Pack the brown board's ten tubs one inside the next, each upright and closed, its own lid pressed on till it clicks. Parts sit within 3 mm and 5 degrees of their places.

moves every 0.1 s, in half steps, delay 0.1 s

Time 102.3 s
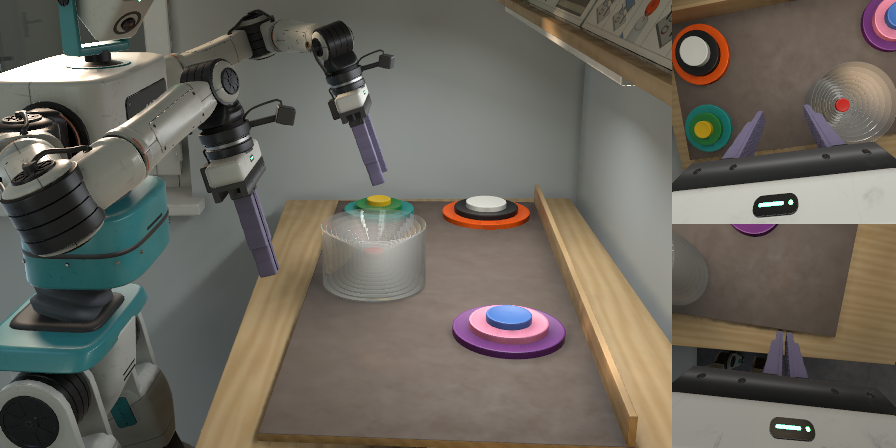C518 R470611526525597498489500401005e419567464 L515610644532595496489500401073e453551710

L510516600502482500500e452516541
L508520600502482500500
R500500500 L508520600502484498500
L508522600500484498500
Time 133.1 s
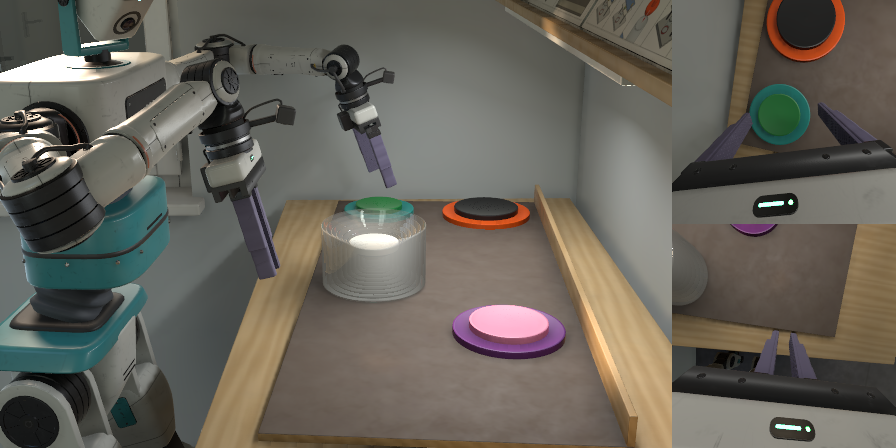C518 R470611526525597497489500401020e419566464 L520628704532594508524500403124e429564728

L501526512
hold
hold
hold
hold
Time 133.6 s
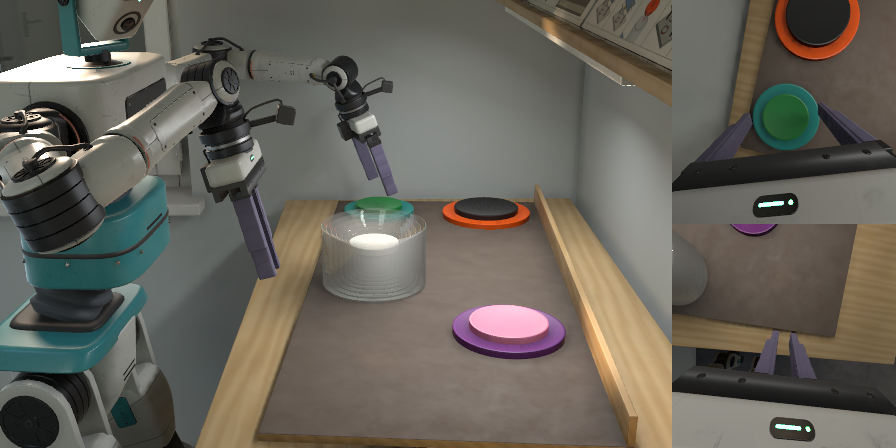C518 R470611526525597497489500401020e419566464 L520633707533594508525500403124e427566728

L502526500
L502548500
L502546500
L500532500
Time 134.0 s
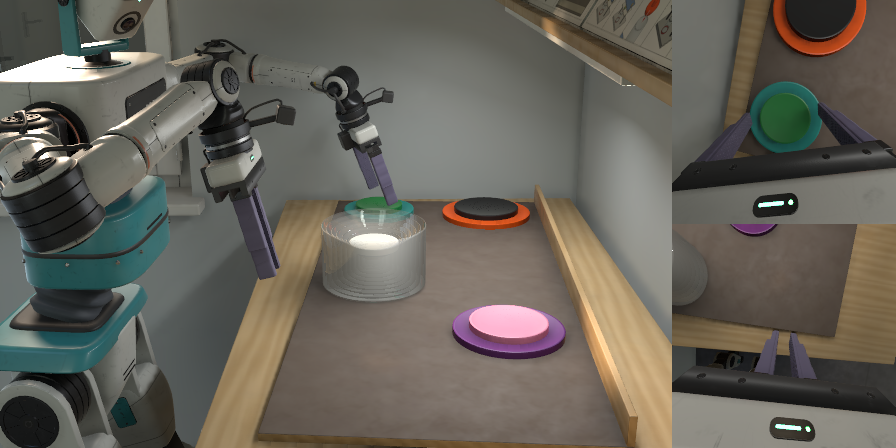C518 R470611526525597497489500401020e419566464 L520640707533594508525500403124e428567728

L498516500
L500504500
hold
L500500500500500500473
hold
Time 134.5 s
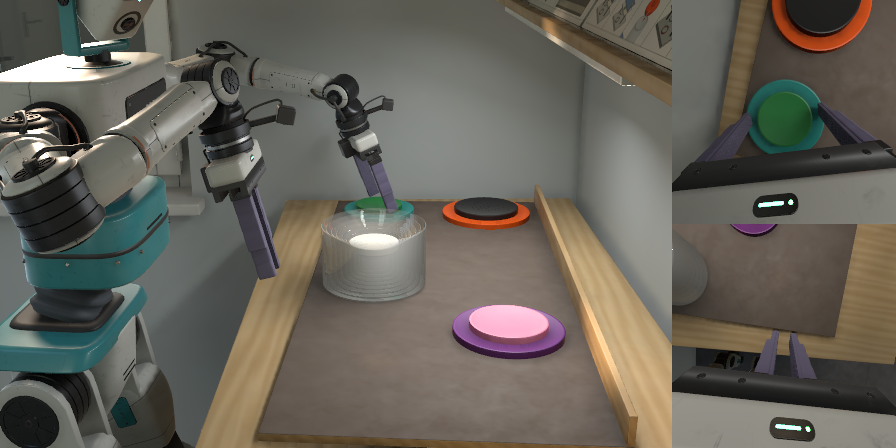C518 R470611526525597497489500401020e419566464 L520643707533594508525500403124e429567728

hold
hold
hold
hold
L500490496500500500493
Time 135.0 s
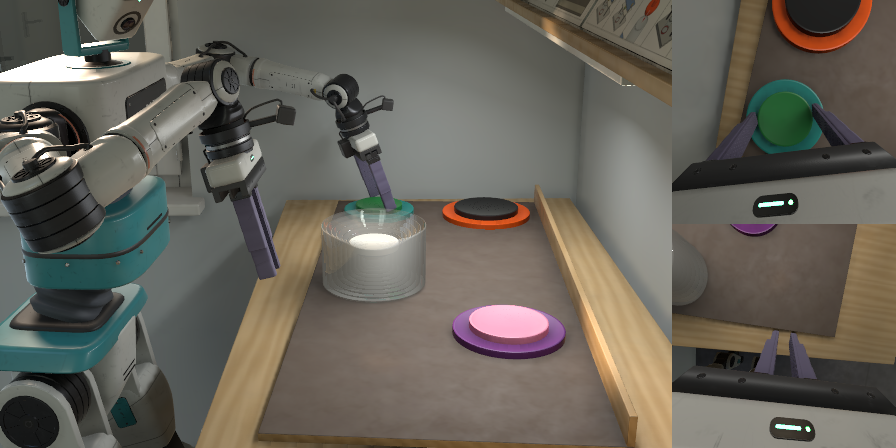C518 R470611526525597497489500401020e419566464 L520643707533594508525500403103e429567728

L499470490500502500500
L497456472500504500500
L497450446500508500500e510484495
L495450426500512500500e519476490
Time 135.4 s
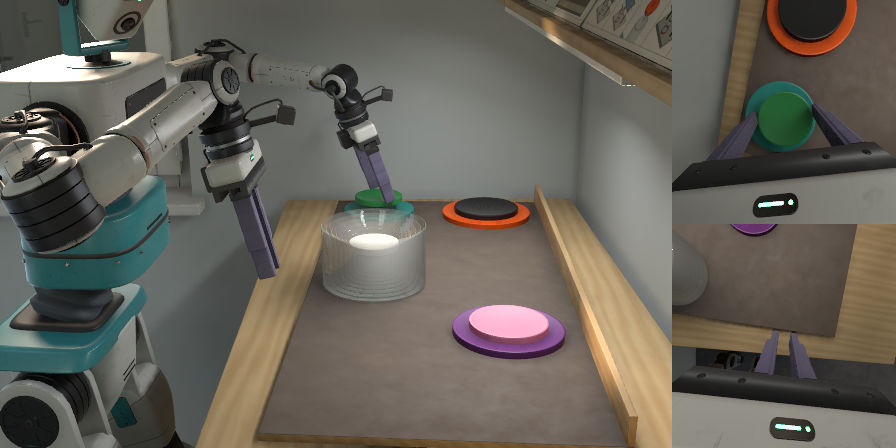C518 R470611526525597497489500401020e419566464 L520636702533594508523500403102e428567728

L494450416500514500500e523482490
L494452414500514500500e531484485
L494456414500516502500e534480483
L493456412500516500500e536474478
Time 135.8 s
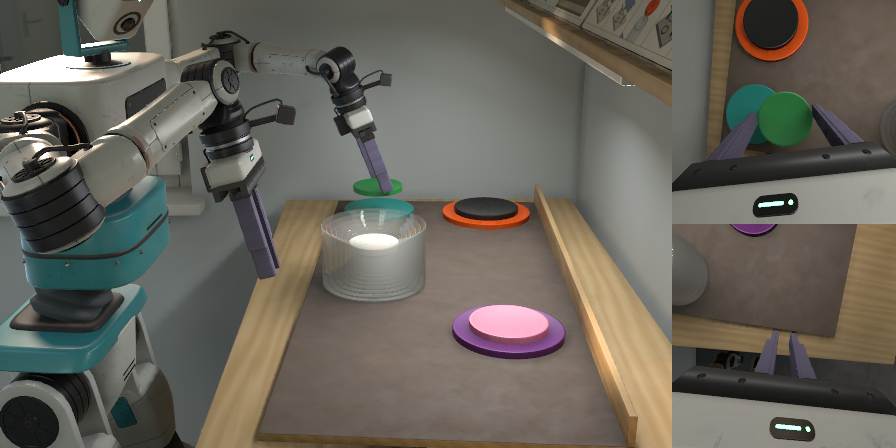C518 R470611526525597497489500401020e419566464 L518625684534594505513500401102e433562726

L493456410498514500500
L493458412498514500500
L493460410500516500500
L493462410500516500500
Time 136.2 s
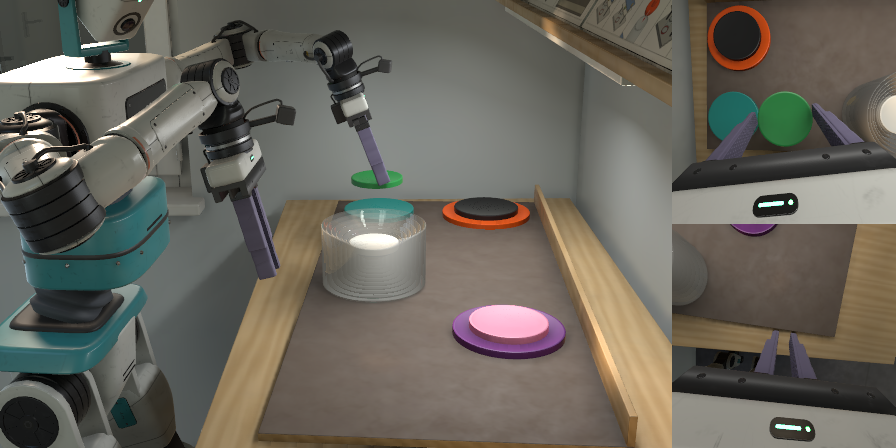C518 R470611526525597497489500401020e419566464 L517615665534594501501500400102e442557721

L493464408500516500500
L493472406498516500500e542468456
L493484404498516500500e541470452
L493494404500516500500e543478450
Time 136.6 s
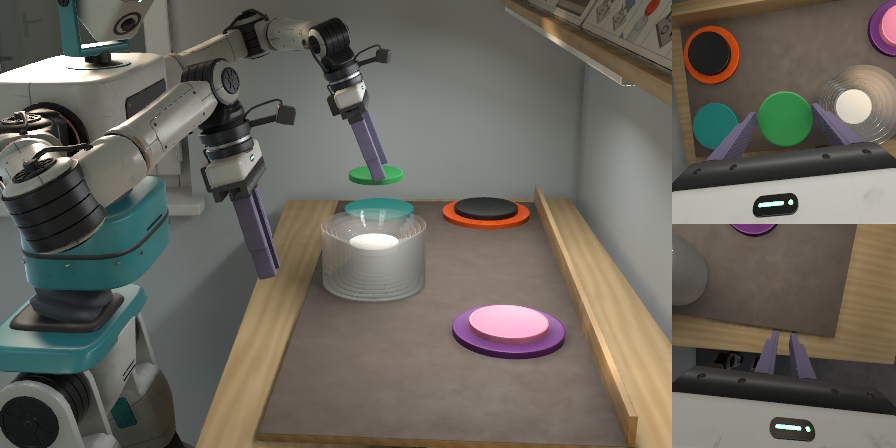C518 R470611526525597497489500401020e419566464 L515608644534594497489500401102e452550711

L492500402500516500500e545484443
L492504402498516500500e542486440
L492506402498516500500e540488438
L491508404498518500500e538492436
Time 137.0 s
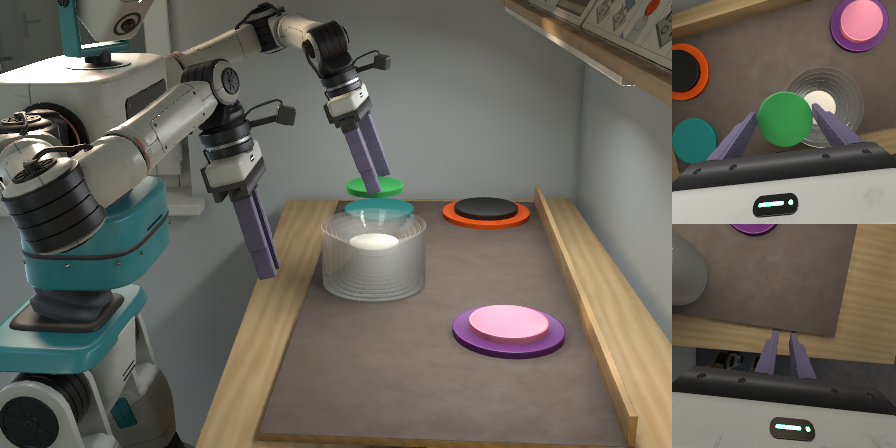C518 R470611526525597497489500401020e419566464 L513608622533594493477500403102e462546699

L491514408498516500500
L495524428500512500500
L498534458500508498500
L498532482
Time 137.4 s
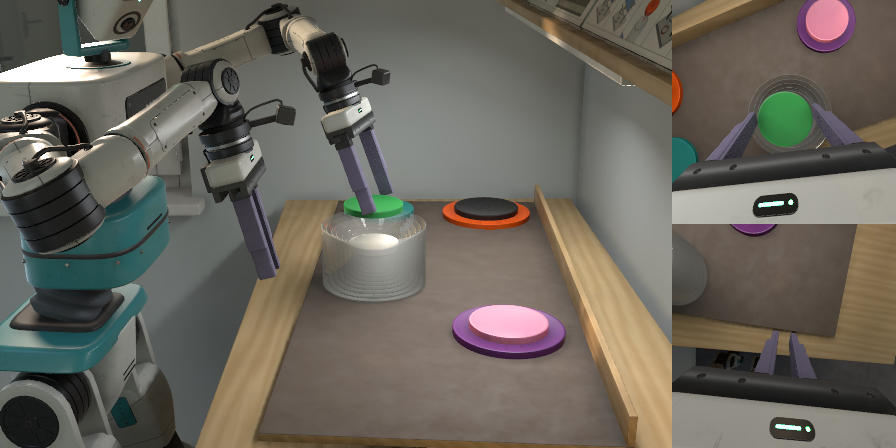C518 R470611526525597497489500401020e419566464 L512613604532594490467501406102e469545685

L497516494
hold
hold
hold
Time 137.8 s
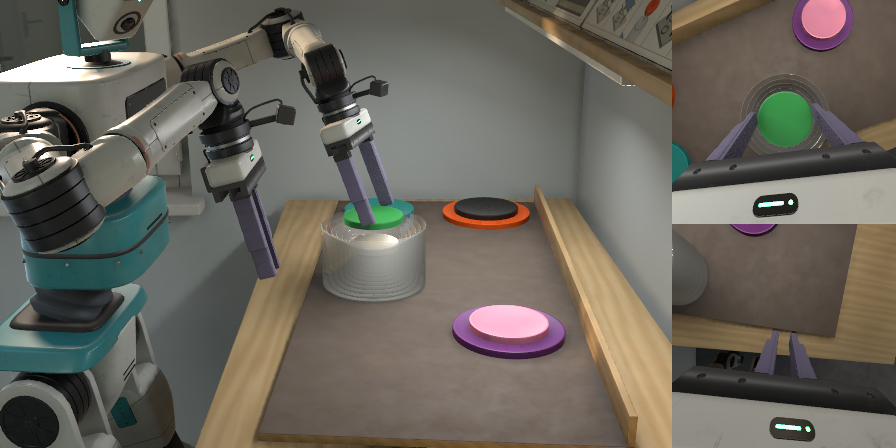C518 R470611526525597497489500401020e419566464 L512616603533594489466500406102e471547683

L500518502
L500536502
L502536502
L500526502500500500510
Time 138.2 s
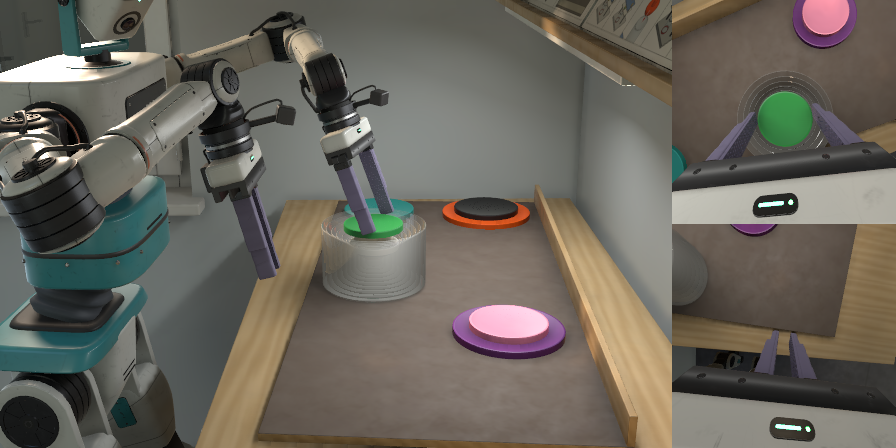C518 R470611526525597497489500401020e419566464 L512621603532594489466500406102e471549683

L500512500500500500509
hold
L500500500
hold
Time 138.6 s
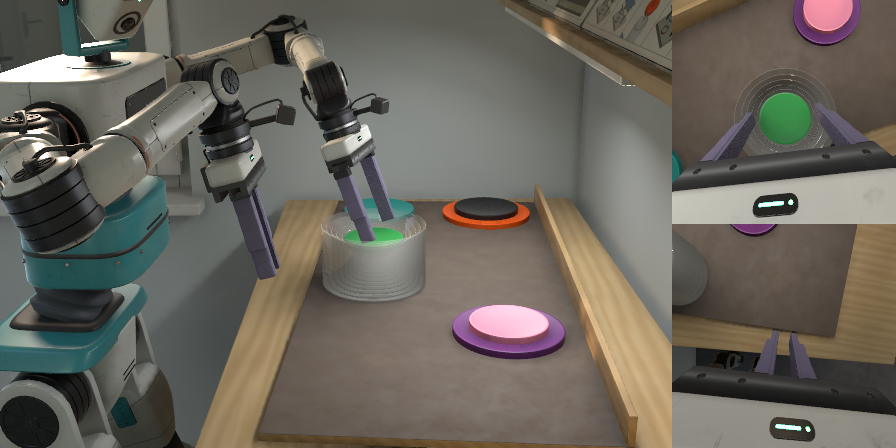C518 R470611526525597497489500401020e419566464 L512623603533594489466500406111e472550683

hold
L500500500500500502460
L498496502503500508460
L496494502505500514460
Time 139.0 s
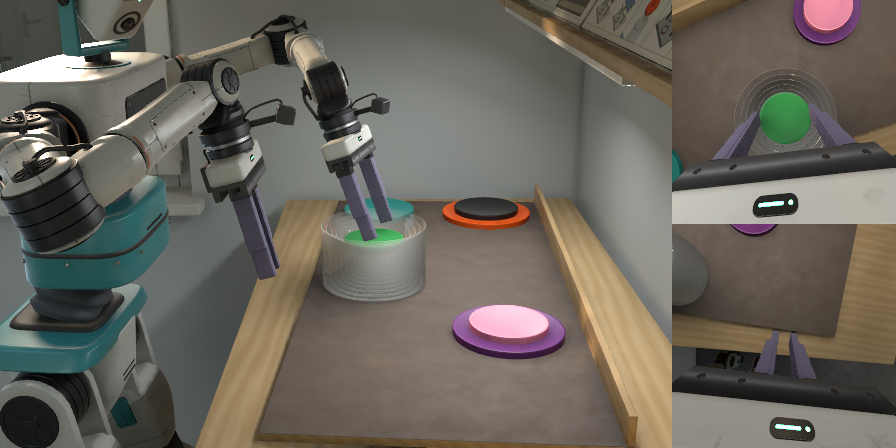C518 R470611526525597497489500401020e419566464 L512623603531594489467500406080e472550683

L496496500506500516466
L496500500506500518500
L496502502506500518500
L496502500506500518500
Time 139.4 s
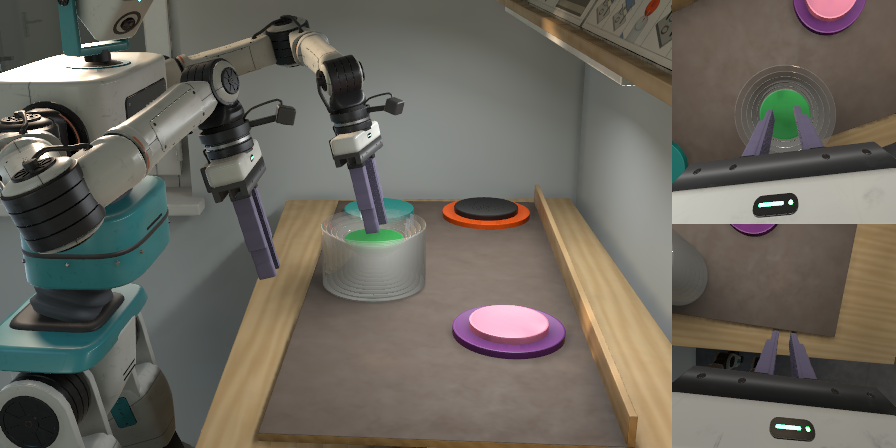C518 R470611526525597497489500401020e419566464 L511622604519598493466500406037e473550680

L496502500508500517500
L496502502508500515500
L496502502506500516500
L496504502506500516500e506500475
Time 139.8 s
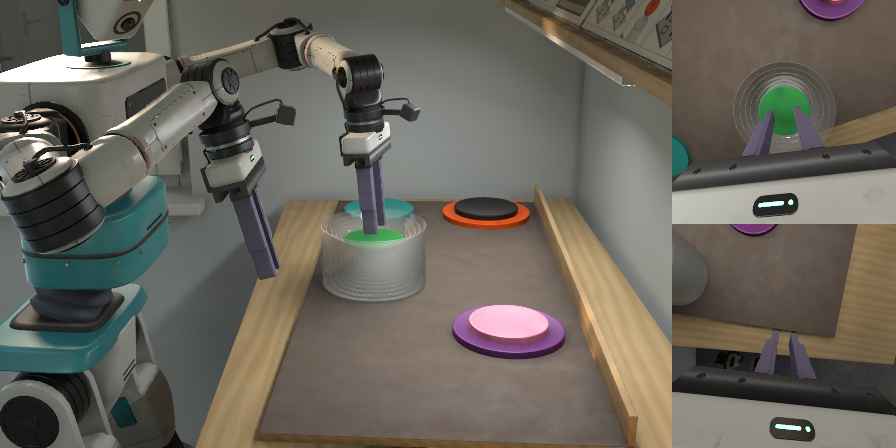C518 R470611526525597497489500401020e419566464 L510623604506600498466500406037e475551674

L498512500503500510500
L500520500
L500520500
L500514502
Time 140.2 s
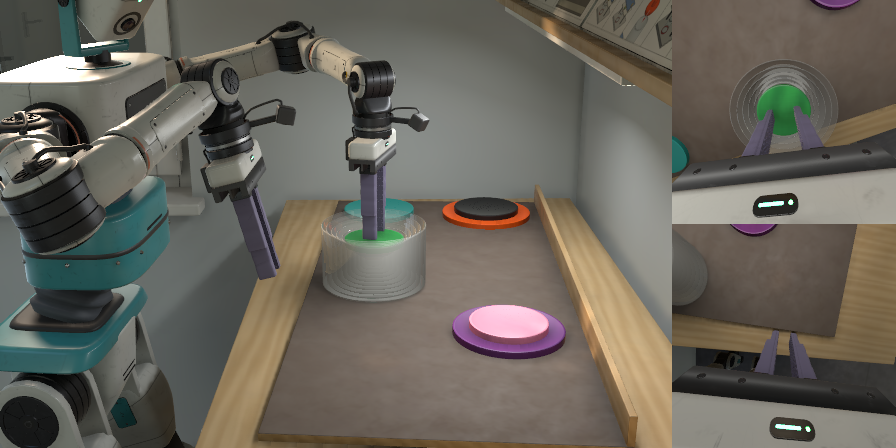C518 R470611526525597497489500401020e419566464 L509626604500600500466500406037e476552671

L500508500
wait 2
L500510500
L498516500
L498522502
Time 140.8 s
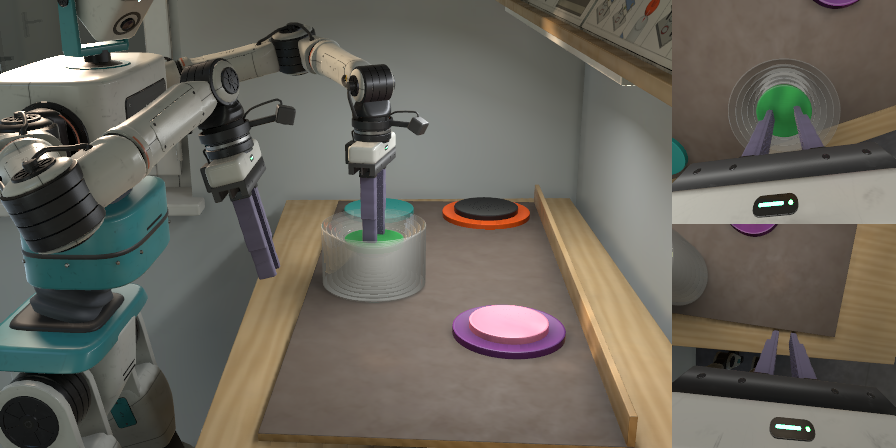C518 R470611526525597497489500401020e419566464 L510627604500600500466500406037e476553671

L498528502
hold
hold
L498520502
L498512502
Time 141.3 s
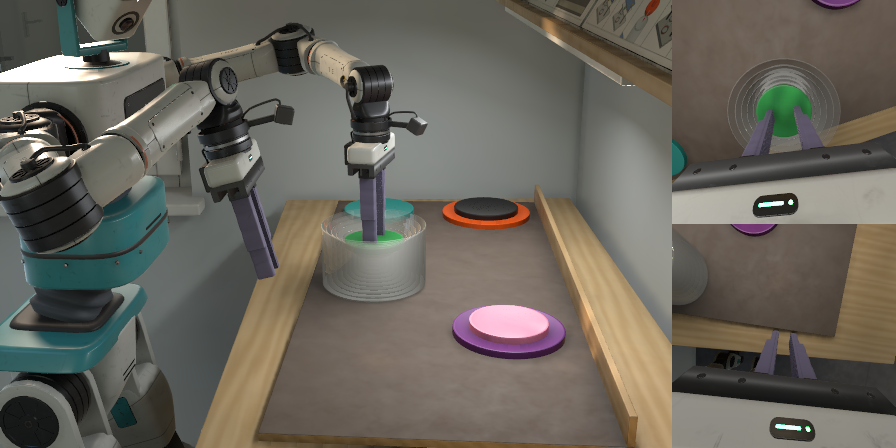C518 R469611526525597497489500401020e419566464 L510627604501600499466500406037e476553672

L500508502
L500504500
L500504500
hold
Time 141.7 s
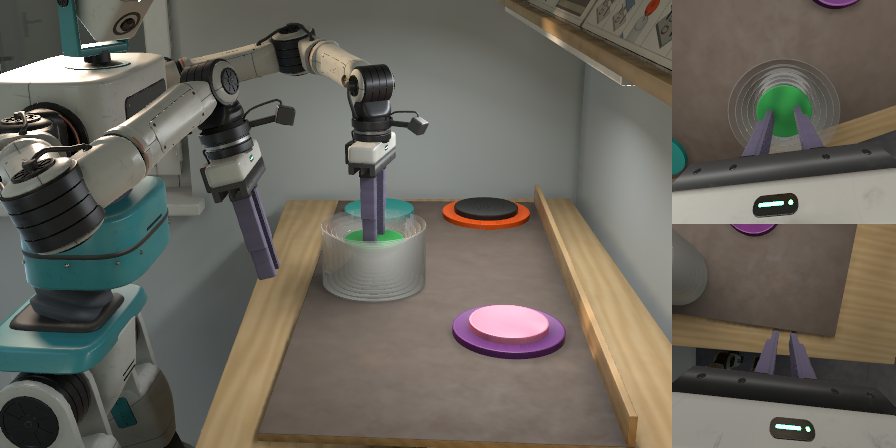C518 R470611526525597497489500401020e419566464 L510627604500600500466500406037e476553671

hold
L500510502
L498518502
L498524502
L496530502
L496536504
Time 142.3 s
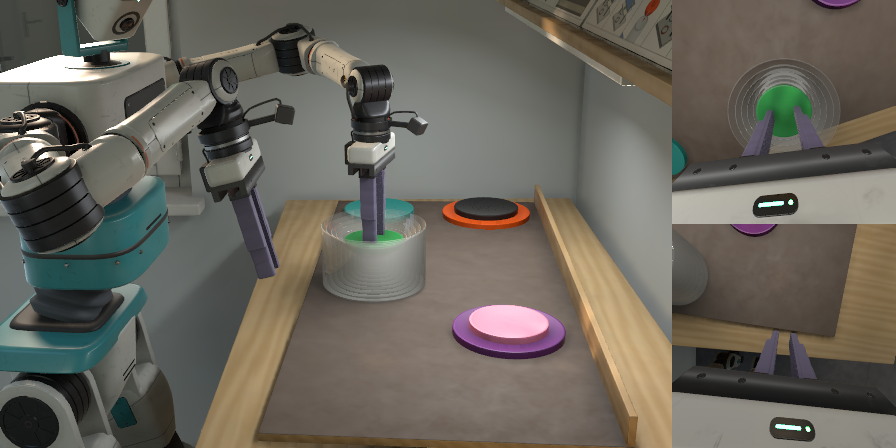C518 R469611526525597497489500401020e419566464 L510627604501600499466500406037e476553672

L496542504
hold
hold
L498530504
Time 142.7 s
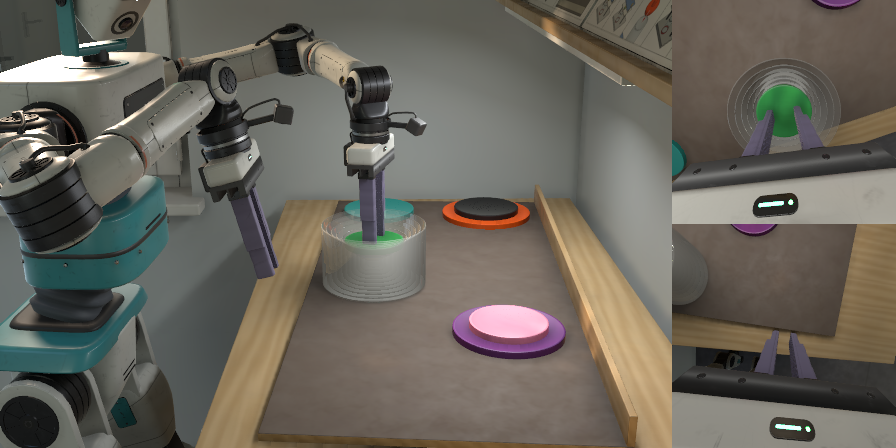C518 R469611526525597497489500401020e419566464 L509628604502600499466500406037e476554672

L498518502
L500508502
L500502502
L500502500
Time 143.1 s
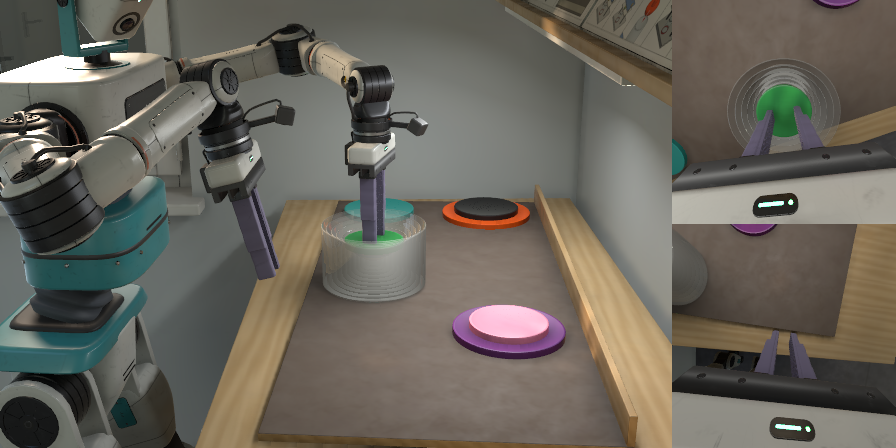C518 R469612526525597497489500401020e419566464 L510627604501600500466500406037e476554672

L500502500
hold
hold
R512484503500500500540 L500488500
R529470507500500498540 L500472502
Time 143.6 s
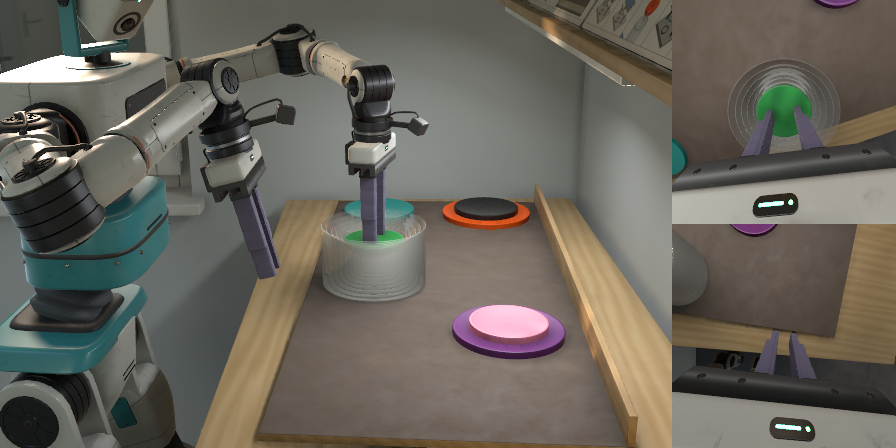C518 R470611526525597497489500401020e419566464 L509627604500600500466500406037e476554671

R558478514500498496540 L502458504
R582496520499496494540e549496525 L507452509500498500500
R597508525499496492540e553500531 L524454536500492496500
R601510526501496490540e554502537 L542460562499488492540
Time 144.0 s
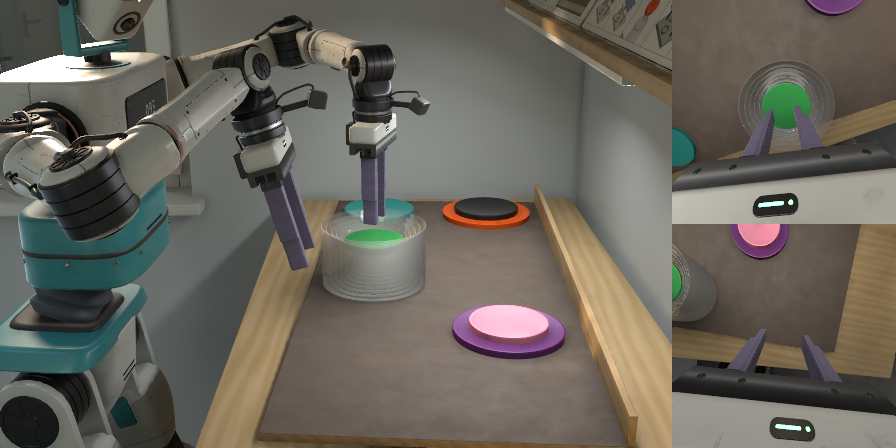C518 R484607530528596497491500400076e427565469 L511618606501600500468500405037e475550672

R601514526501496490540 L550472581501484492540
R603518524499496490522 L555480589501482490540e481490548
R603520524499496490500 L557486591499482490540e479494548
R601522526499496490500 L559490591499482490540
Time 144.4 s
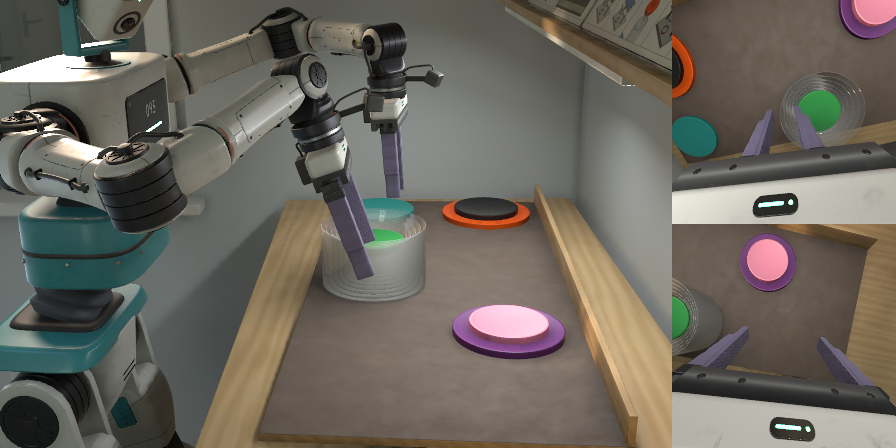C518 R506611535533594498494500400128e439566477 L522612624508600500480502402047e471547682

R601524526499496490500 L557494591501482490540
R601526524501496490500 L557498591501482488540
R601528524501496490500 L557510591501482488540
R599532524499496490500 L557522589501482490540
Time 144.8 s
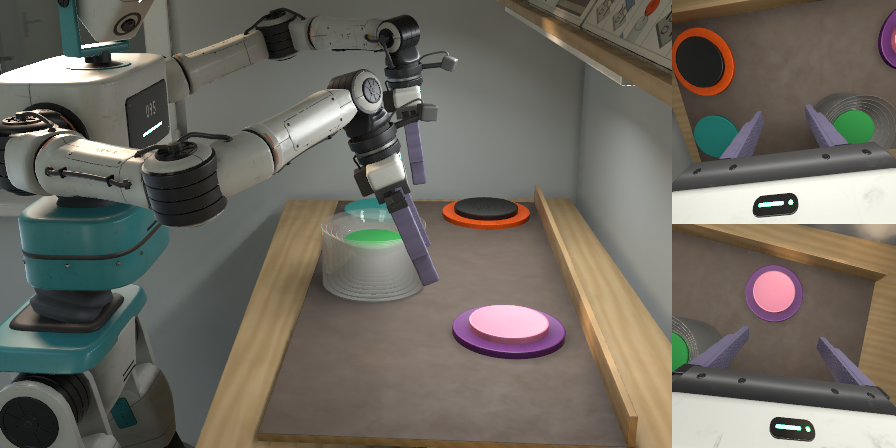C518 R528616541538592499497501400128e449568488 L535611645516599501494502400083e467548691

R599534524499496490500 L555530589501482490534
R599534524499496490500 L555532587501482488500
R593538523499496490500 L555536587501482488500
R582542520499496492500 L555536585499482490500e497520510
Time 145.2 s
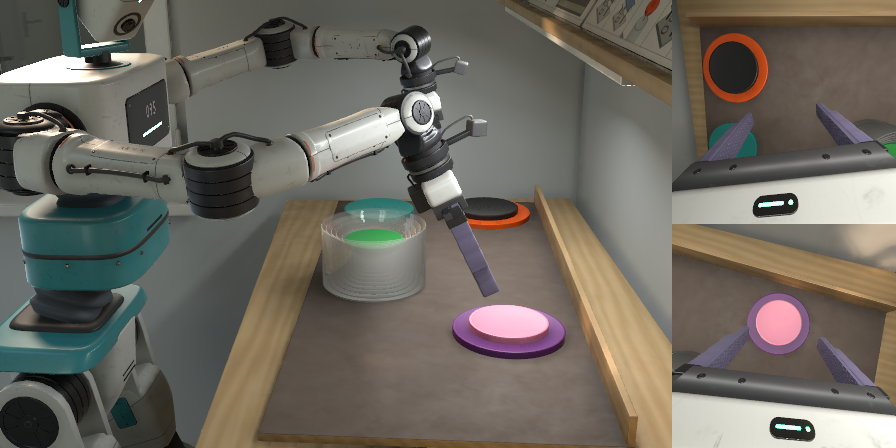C518 R550623547544590500500500400128e458571502 L547617664523597504508502400127e465553697

R559544512501496494500 L553538585499484490500e501518506
R533542507 L552540583501484488500
R512528503500500496500 L550542579501484490500
R504508500 L545544572501486490500
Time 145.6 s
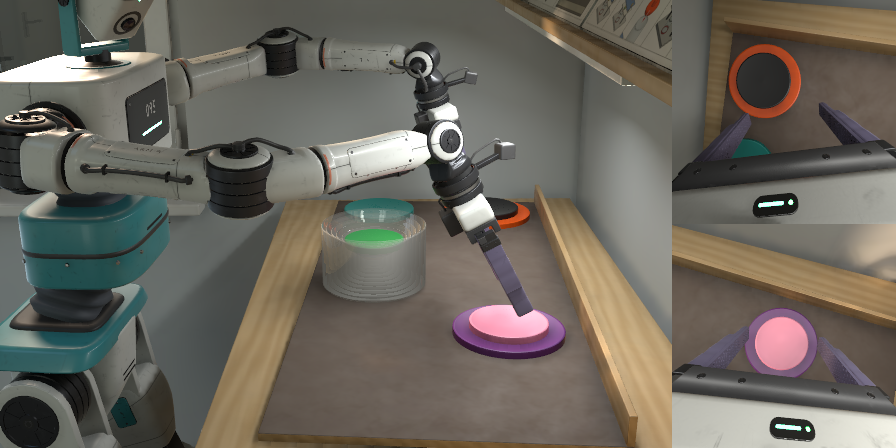C518 R561632549546589501502500400128e462575514 L559626683529595507521501402128e466558698

L531546549501490492500
L517544526500494496500
L509526507
hold
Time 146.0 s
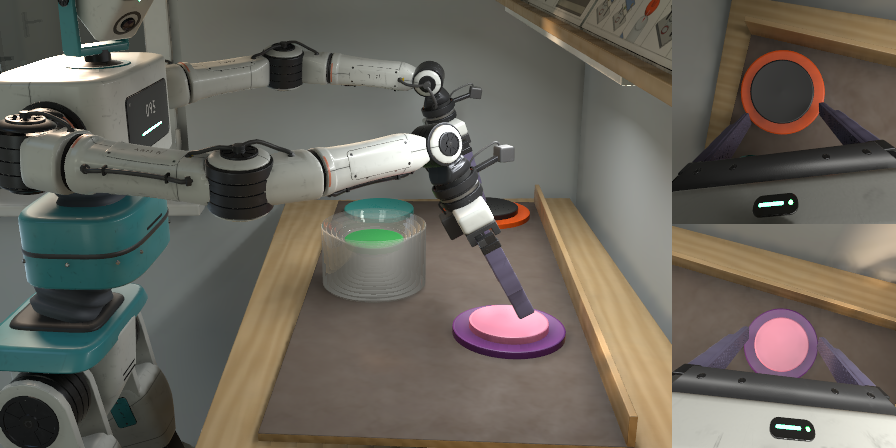C518 R561632549547588501502500400128e462575514 L564636693532594509527500404128e468565696

L500500498
hold
R500504500
R500526502
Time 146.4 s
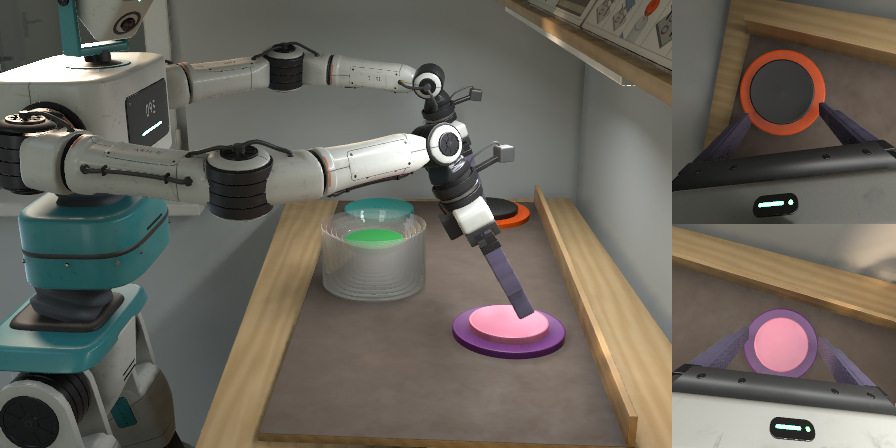C518 R561632549547588501502500400128e462575514 L565636693533594509527500404128e468565696

R500546502
R500544502
R500532500
R500516500
